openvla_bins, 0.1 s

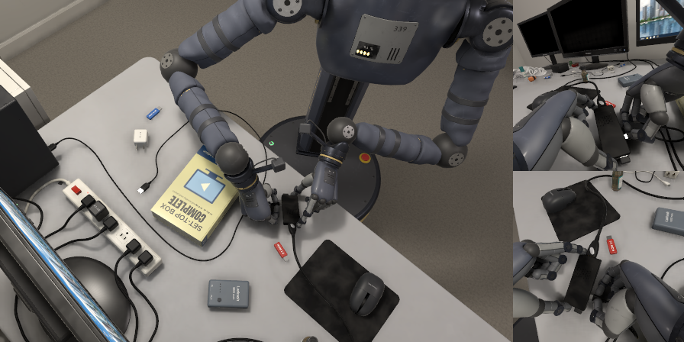R 52 88 1113, 46 6 88, 3 100 -9, 0, tips 16 34 108, 20 54 108, 7 45 64, -10 43 56, -22 42 51. L 102 96 1088, -55 65 53, -10 -68 73, 63, tips 12 8 123, 14 -94 126, 7 -45 63, -10 -43 56, -22 -42 51. Base. Camera 1028, 7 -47 -88

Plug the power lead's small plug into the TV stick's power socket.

128 128 128 128 128 128 0 128 128 128 128 128 128 128 128 128 128 128 128 128 128 128 128 128 128 128 128 128 127 129 127 128 128 128 128 128 128 128 128 128 128 128 128 128 128 128 128
